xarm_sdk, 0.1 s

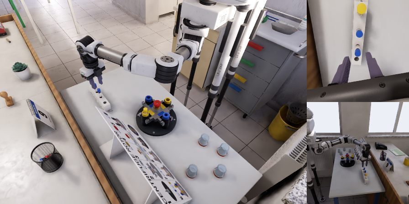R 707 -243 140, 0 0 -100, -99 -12 0, 36. Base. Camera 1035 432 774, -51 -44 -74, -68 74 2
arm.set_servo_cartesian([707.4, -243.4, 140.3, 179.9, 0.2, -83.1])
arm.set_gripper_position(276)
base.move(0.0, 0.0, 0.0)

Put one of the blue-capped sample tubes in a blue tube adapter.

arm.set_servo_cartesian([707.6, -242.8, 136.8, 179.9, 0.1, -83.0])
base.move(-0.1, 0.1, 0.0)
